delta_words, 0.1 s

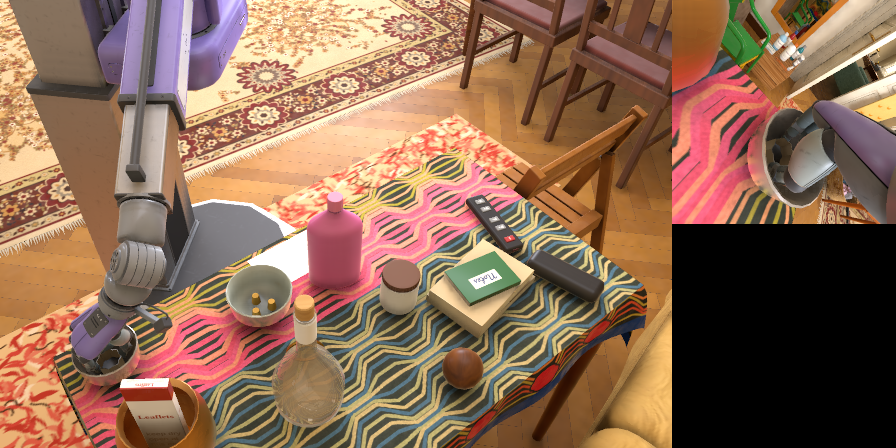R -390 931 556, -5 98 18, -79 7 -61, 14, tips 15 25 122, 15 71 123, 6 36 85, -9 31 77, -18 32 69. Camera 959, 0 72 69, 100 -1 0

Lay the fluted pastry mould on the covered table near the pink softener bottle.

R up 2 close 14t501508498i501492499m500498496r500499496l502499496
